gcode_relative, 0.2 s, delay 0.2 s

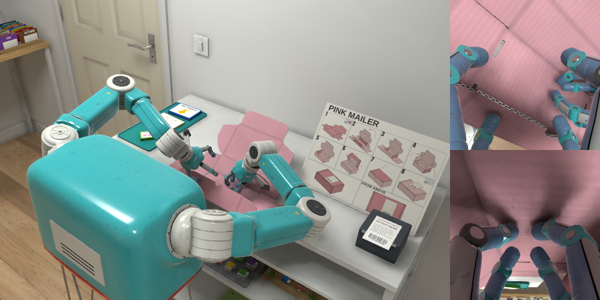R 479 -25 21, 1 51 -86, -73 59 35, 21, tips 0 -17 123, 17 0 124, 0 17 123, -16 0 123. L 431 64 80, 64 -8 -76, 76 -9 65, 84, tips 0 50 123, 51 0 123, 0 -47 123, -51 0 123. Base. Camera -483 -709 968, 66 50 -56, 61 -80 1

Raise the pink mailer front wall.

T1 G91 G1 X0.0 Y0.0 Z0.0 A0.0 B0.0 C0.0 S29.0
T2 G91 G1 X-24.7 Y-1.5 Z7.3 A0.5 B1.0 C-2.0 S74.5
T2 M100 (middle) 0.0 -2.7 0.2
